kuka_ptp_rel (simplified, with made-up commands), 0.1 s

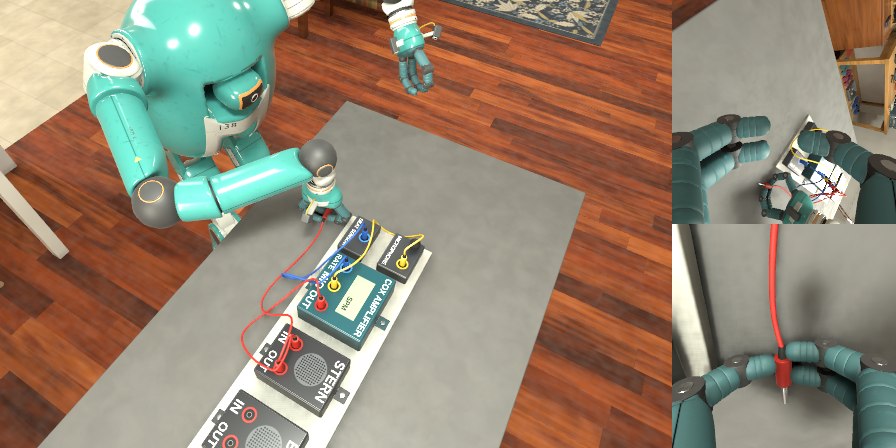R joints 94 40 -62 93 -95 90 46, 490 -22 0, -7 13 -99, -91 -42 1, 8, tips 0 -14 129, 12 9 129, -12 12 130. L joints 138 110 -102 138 77 -55 -140, 485 280 199, 67 -17 -72, 65 -32 68, 21, tips 0 20 130, 12 -19 131, -12 -19 131. Torso joints 411. Base. Camera 970 -439 849, -43 40 -81, 67 74 1

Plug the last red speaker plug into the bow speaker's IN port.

R: PTP_REL {A1 0.68, A2 0.55, A3 0.61, A4 0.70, A5 0.88, A6 0.85, A7 0.46}
R: GRIP(0.0)
R: SET_thumb({thumb_x 0.0, thumb_y 7.1, thumb_z -5.9})
R: SET_index({index_x 0.0, index_y -7.0, index_z -4.9})
R: SET_middle({middle_x 0.0, middle_y -7.0, middle_z -5.0})
L: GRIP(21.3)
